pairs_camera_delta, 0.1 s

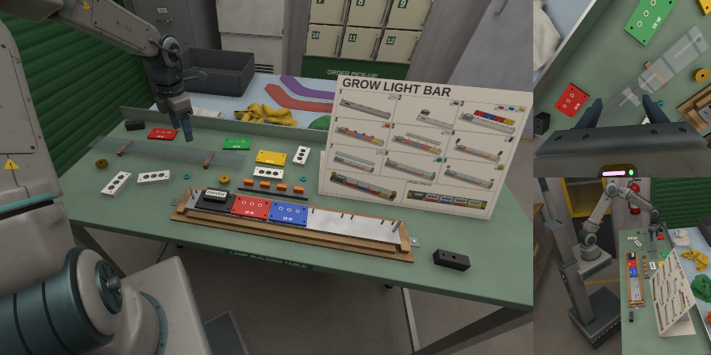R -248 -138 740, -1 71 71, 63 55 -54, 72. Base. Camera 509, 1 -71 -71

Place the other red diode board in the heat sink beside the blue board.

position x=-45 y=-28 z=+30 rotation rx=-0.5 ry=+14.0 rz=+14.2 | base forward=+0 left=+0 turn_left=+0.0
